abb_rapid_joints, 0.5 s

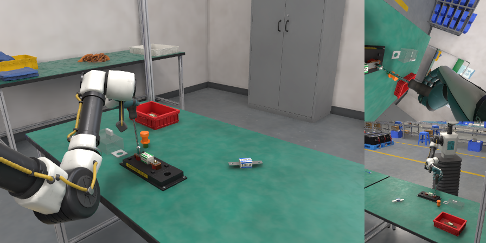R joints 31 20 97 36 -62 -96, 664 -332 218, 84 -37 -40, 33 93 -16, 25, tips 15 27 124, 20 68 125, 4 67 125, -12 65 122, -29 63 109. Torso joints 351. Base. Camera -294 -554 513, 93 6 -35, 4 -100 -4
MoveAbsJ [31.3,20.5,97.1,36.3,-61.9,-95.9], vmax, fine, tool0;
g_MoveTo 25.0;
Set_thumb [15.1,27.3,123.8];
Set_index [20.2,67.6,125.5];
Set_middle [3.8,67.2,125.4];
Set_ring [-12.4,65.1,122.0];
Set_little [-28.6,63.0,109.3];
Set_torso [350.6];
Set_base [0.0,0.0,0.0];

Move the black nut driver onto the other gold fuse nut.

MoveAbsJ [29.9,10.2,97.8,8.7,-57.5,-81.4], vmax, fine, tool0;
g_MoveTo 10.1;
Set_thumb [14.2,56.4,112.7];
Set_index [19.7,48.4,119.5];
Set_middle [4.4,58.3,122.3];
Set_ring [-12.0,62.0,121.2];
Set_little [-28.6,62.4,109.2];
Set_base [-0.1,-0.1,0.0];
